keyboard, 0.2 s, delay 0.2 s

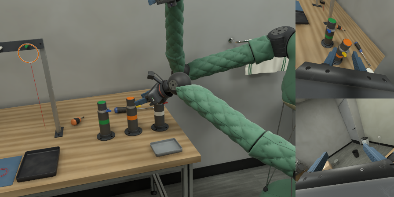R 64 42 1083, -23 7 -97, -95 19 24, 110. L -55 438 1085, -73 46 50, 47 -20 86, 48. Camera 609, -2 37 93, 100 6 0

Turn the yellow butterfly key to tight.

L> f7 s5 i2 e6 j5 x6
